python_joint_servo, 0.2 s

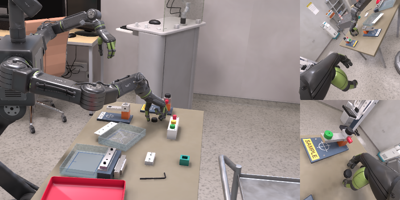R joints 80 20 -87 76 54 -61 49, 621 -33 16, 0 0 -100, 97 26 0, 44, tips 15 17 125, 24 75 126, 6 76 125, -10 41 65, -21 39 59. L joints 98 89 -75 107 113 -78 -25, 390 385 200, 1 0 -100, -70 71 -1, 49, tips 15 -15 124, 23 -78 125, 6 -79 126, -10 -40 66, -22 -39 59. Torso joints 367. Base. Camera 391 -1674 759, 11 92 -37, 99 -10 5
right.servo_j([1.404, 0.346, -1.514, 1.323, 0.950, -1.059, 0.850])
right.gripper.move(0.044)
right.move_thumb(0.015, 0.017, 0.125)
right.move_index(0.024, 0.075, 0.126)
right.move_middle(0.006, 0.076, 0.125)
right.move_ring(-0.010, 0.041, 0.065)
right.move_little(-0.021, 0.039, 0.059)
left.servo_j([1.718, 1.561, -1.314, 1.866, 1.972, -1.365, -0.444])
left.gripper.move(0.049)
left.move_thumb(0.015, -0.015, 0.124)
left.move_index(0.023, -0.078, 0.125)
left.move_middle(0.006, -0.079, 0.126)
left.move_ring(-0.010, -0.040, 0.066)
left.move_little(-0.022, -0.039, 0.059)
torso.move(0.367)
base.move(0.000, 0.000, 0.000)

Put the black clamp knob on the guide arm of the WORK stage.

right.gripper.move(0.035)
right.move_thumb(0.015, 0.022, 0.125)
right.move_index(0.024, 0.069, 0.126)
right.move_middle(0.006, 0.071, 0.125)
left.gripper.move(0.041)
left.move_thumb(0.015, -0.019, 0.124)
left.move_index(0.023, -0.073, 0.125)
left.move_middle(0.006, -0.074, 0.126)
left.move_ring(-0.010, -0.040, 0.065)
left.move_little(-0.021, -0.039, 0.059)
